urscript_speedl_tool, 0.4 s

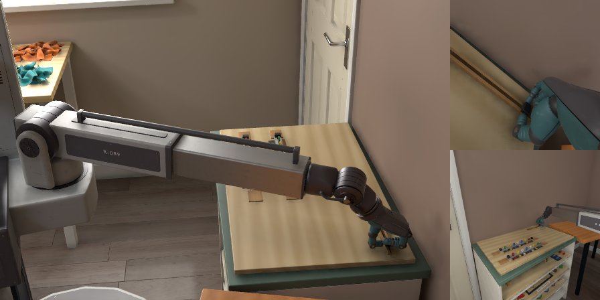R 372 992 1219, 1 100 0, 100 -1 6, 8, tips 17 28 104, 18 66 105, 6 36 86, -9 32 78, -18 32 70. Base. Camera 1793, -2 50 87, 100 3 0

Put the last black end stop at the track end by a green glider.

speedl(in_tool([0.000, 0.000, 0.001, 0.00, 0.00, 0.00]), a=5)
rq_move(249)
set_thumb([0.001, 0.010, -0.003])
set_index([0.003, -0.012, -0.005])
set_middle([0.000, 0.000, 0.000])
set_ring([0.000, 0.000, 0.000])
set_little([0.000, 0.000, 0.000])
set_base([0.000, 0.000, 0.000])
